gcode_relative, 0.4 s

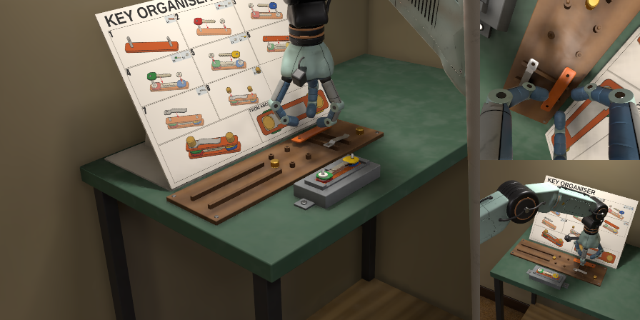R 562 -364 36, 0 -1 -100, 100 4 0, 38, tips 0 -27 133, 23 13 133, -23 14 133. Base. Camera -171 484 495, 67 -61 -43, -70 -71 -6

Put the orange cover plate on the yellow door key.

G91 G1 X-0.7 Y-0.9 Z-16.8 A0.0 B0.0 C-0.3 S38.1
